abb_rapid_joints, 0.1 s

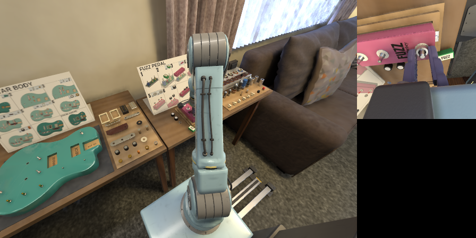R joints 27 32 -8 111 -4 44 36, 459 -256 867, 0 1 -100, -100 -6 0, 18. Torso joints 459. Camera 8 142 1447, 58 -37 -73, -54 -84 0
MoveAbsJ [27.2,32.3,-7.5,110.6,-4.4,44.1,36.1], vmax, fine, tool0;
g_MoveTo 18.1;
Set_torso [459.2];

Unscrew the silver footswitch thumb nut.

MoveAbsJ [33.5,31.7,1.5,111.6,-12.5,43.3,14.8], vmax, fine, tool0;
g_MoveTo 0.3;
